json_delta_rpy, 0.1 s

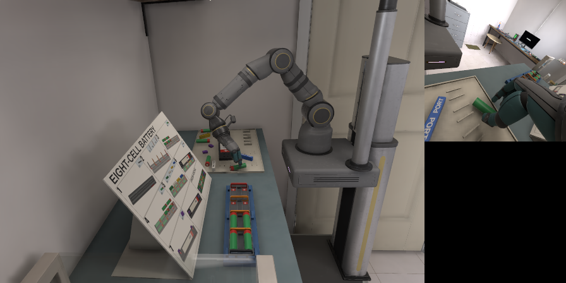R 380 156 895, -22 -11 -97, -43 90 0, 16, tips 13 19 105, 13 59 105, 5 36 62. Base. Camera 373 1068 1389, 10 -91 -41, -100 -8 -6

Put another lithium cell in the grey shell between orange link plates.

{"arm": {"position": {"x": 0.2, "y": 0.3, "z": -3.8}, "grip": 0.21}}
